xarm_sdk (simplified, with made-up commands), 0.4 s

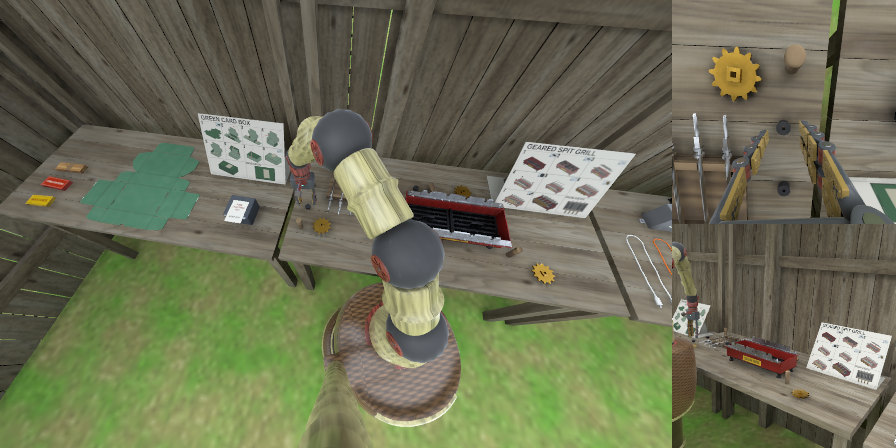R 635 205 57, 0 0 -100, 27 96 0, 50. Base. Camera 42 183 921, 46 -9 -88, -18 -98 0
arm.set_servo_cartesian([635.0, 205.0, 56.8, 179.9, 0.1, 164.3])
arm.set_gripper_position(322)
base.move(0.0, 0.0, 0.0)

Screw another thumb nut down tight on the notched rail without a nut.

arm.set_servo_cartesian([632.4, 205.0, 27.7, 180.2, 0.1, 162.3])
